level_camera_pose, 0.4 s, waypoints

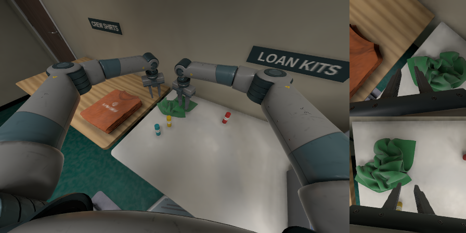R 57 525 550, 6 100 6, 76 0 -65, 40. L -134 523 652, -3 98 18, 95 -3 30, 41. Base. Head 7 49. Camera 639, 0 76 66, 100 0 0
R514631387506600506576500435040 L467631413497598518595497530041 B500500500 E500500

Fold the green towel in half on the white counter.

R514634388503600503577500437040 L466633412494599512581498559041
